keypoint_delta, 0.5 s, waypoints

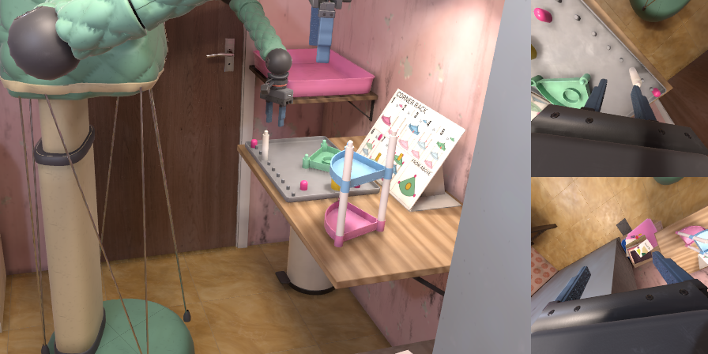R 104 248 1073, 0 100 0, -3 0 100, 110. L 72 746 2072, 0 100 -1, -74 0 67, 44. Base. Camera 1712, 2 42 91, 100 -5 0

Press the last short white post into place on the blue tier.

R500501500501499499501499499 L472525535499499503500500504 B500500500
